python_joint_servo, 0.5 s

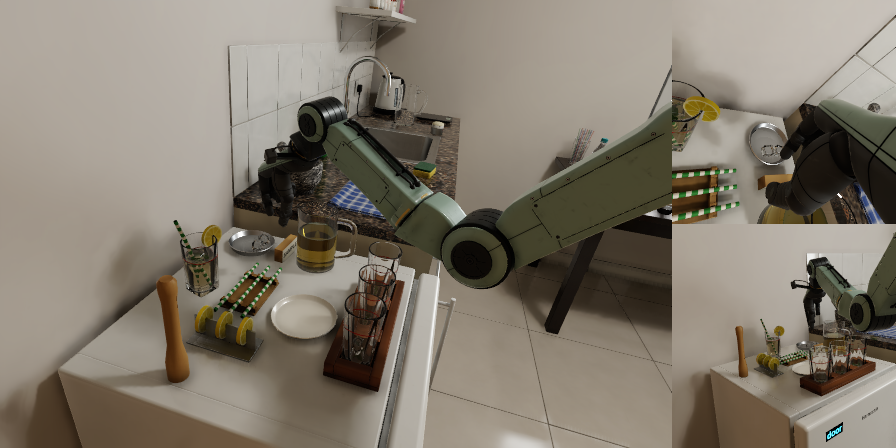R joints 21 33 85 -9 -82 13, 725 -259 146, -1 0 -100, 81 -59 -1, 21, tips 19 28 148, 20 84 150, 8 52 89, -13 49 79. Torso joints 707. Camera 407 459 527, 22 -87 -45, -95 -29 9
arm.servo_j([0.362, 0.578, 1.476, -0.159, -1.438, 0.232])
arm.gripper.move(0.021)
arm.move_thumb(0.019, 0.028, 0.148)
arm.move_index(0.020, 0.084, 0.150)
arm.move_middle(0.008, 0.052, 0.089)
arm.move_ring(-0.013, 0.049, 0.079)
torso.move(0.707)

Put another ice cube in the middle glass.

arm.servo_j([0.458, 0.795, 1.010, -0.097, -1.160, 0.154])
